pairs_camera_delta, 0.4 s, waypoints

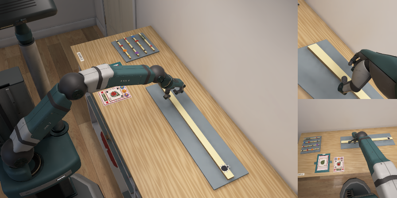R 123 -16 1403, 1 68 73, 86 -38 34, 26, tips 16 18 106, 16 76 108, 6 43 74. Base. Camera 1063, 0 -68 -73

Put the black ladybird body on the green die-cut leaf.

position x=+0 y=+0 z=+0 grip=+1 thumb thumb_x=+0 thumb_y=-1 thumb_z=+1 middle middle_x=+0 middle_y=+0 middle_z=+0 | base forward=+19 left=+0 turn_left=-0.1
